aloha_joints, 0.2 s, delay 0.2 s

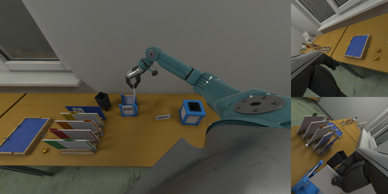R joints 49 50 -32 89 82 -72 -34, 533 -293 236, 3 3 -100, 59 80 4, 0, tips 16 39 124, 21 52 125, 4 52 125. L joints 20 42 5 129 31 -105 35, 438 374 273, 0 0 -100, -95 -31 0, 96, tips 15 12 123, 21 -106 124, 4 -106 125. Torso joints 339. Base. Head -39 47. Camera 119 -50 655, 53 -43 -73, -63 -78 0
[0.341, 0.735, 0.083, 2.254, 0.544, -1.825, 0.607, 1.00, 0.015, 0.012, 0.123, 0.021, -0.106, 0.124, 0.004, -0.106, 0.125, 0.852, 0.878, -0.564, 1.561, 1.428, -1.263, -0.591, 0.00, 0.016, 0.039, 0.124, 0.021, 0.052, 0.125, 0.004, 0.052, 0.125, 0.339, 0.000, 0.000, 0.000, -0.680, 0.821]

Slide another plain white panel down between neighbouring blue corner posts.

[0.341, 0.735, 0.083, 2.253, 0.544, -1.825, 0.607, 1.00, 0.015, 0.012, 0.123, 0.021, -0.106, 0.124, 0.004, -0.106, 0.125, 0.817, 0.865, -0.564, 1.541, 1.430, -1.225, -0.638, 0.00, 0.021, 0.080, 0.098, 0.019, 0.026, 0.109, 0.005, 0.034, 0.114, 0.339, 0.000, 0.000, 0.000, -0.678, 0.821]
